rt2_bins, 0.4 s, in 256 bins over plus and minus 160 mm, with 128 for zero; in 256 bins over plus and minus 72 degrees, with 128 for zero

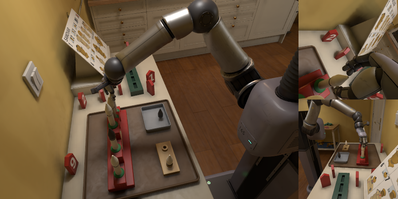R 541 -304 161, 0 0 -100, 34 -94 0, 33, tips 11 16 104, 20 61 105, 5 62 105, -9 35 50. Base. Camera 471 297 666, -10 -72 -68, -98 20 -6

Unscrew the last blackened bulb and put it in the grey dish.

0 118 161 190 128 128 115 148 128 128 128 128 128 128 129 128 128 129 127 131 128 128 128
